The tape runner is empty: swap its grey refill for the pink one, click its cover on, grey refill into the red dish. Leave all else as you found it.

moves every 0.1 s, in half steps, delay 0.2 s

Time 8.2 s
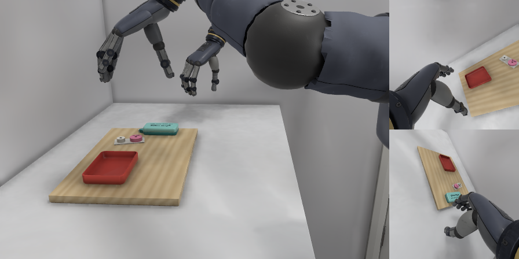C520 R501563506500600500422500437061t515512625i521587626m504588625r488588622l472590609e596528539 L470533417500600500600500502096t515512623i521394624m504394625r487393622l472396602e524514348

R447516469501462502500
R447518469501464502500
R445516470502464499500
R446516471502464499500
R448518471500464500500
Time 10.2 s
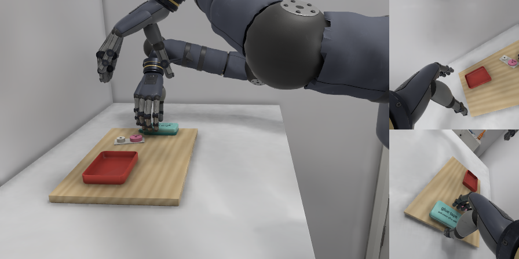C520 R468582490500600501488501401066t515506625i521587626m504588625r488588622l472590609e543549509 L470533417500600500600500502096t515512623i521394624m504394625r487393622l472396602e524514348

hold
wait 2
Rt500506500i500493500m500492500r500492500l500491500
Rt500510500i500490500m500488500r500488500l500488500
Rt500510500i500490500m500488500r500488500l500489500
Rt500509500i500488500m500488500r500488500l500490500
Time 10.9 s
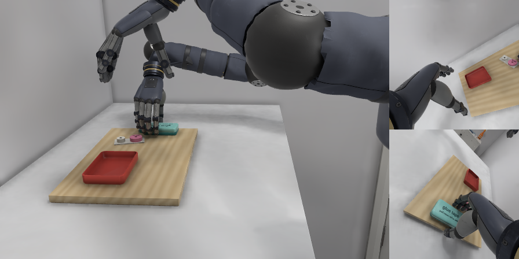C520 R468584490500600501488501401064t515507625i521585626m504586625r488587622l473587609e543550509 L470533417500600500600500502096t515512623i521394624m504394625r487393622l472396602e524514348

Rt500498500i500494500m500499500r500495500l500495500
Rt501506499i500497499m500499499r500499500
Rt501522496i500494498m500498498r500498499
Rt502534492i500488497m500493498r500497499
R500492500t502533491i499484496m500491497
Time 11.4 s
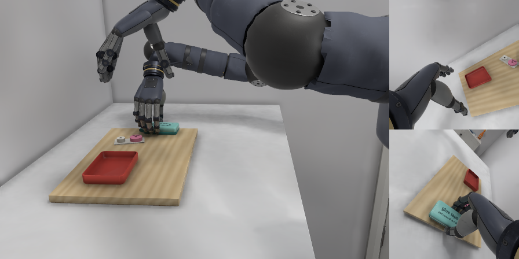C520 R468584489500600501488501401048t515512625i521574626m504575626r487573622l472573609e543550509 L470533417500600500600500502096t515512623i521394624m504394625r487393622l472396602e524514348

R500478500t502534491i499480496m500488497l500497500
R503466492500506500500t501533491
R507460478500516500500
R509468467500526500500r501496499e524506523
R510486460500532500500e532512526
